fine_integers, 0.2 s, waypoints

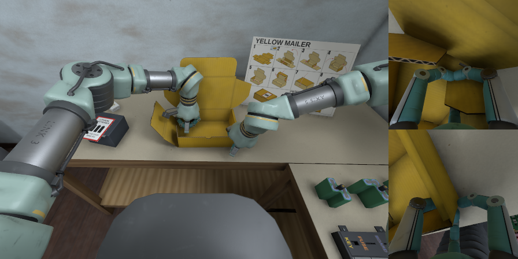R 473 -154 19, 34 7 -94, -78 -53 -32, 8, tips 0 -7 130, 15 8 130, -7 8 126. L 565 30 0, -2 6 -100, 53 85 4, 0, tips 0 8 130, 3 -2 131, -10 0 130. Base. Head 0 48. Camera 101 -1 517, 67 0 -74, 0 -100 0
47285,-15393,1886,-25370,13780,-3874,786,0,-750,12999,1545,788,12964,-743,804,12612,56487,3029,28,-8530,-29855,-748,0,0,782,13007,342,-162,13063,-1028,-29,12995,0,0,0,11,8387

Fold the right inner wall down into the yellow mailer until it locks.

47198,-15350,1488,-25402,13755,-3781,0,0,586,12016,-289,-153,11676,122,-74,11812,56273,3260,-1037,-8488,-29701,-833,1058,0,-656,11970,-1557,901,11100,1277,820,11246,-1,10,-1,-14,8379
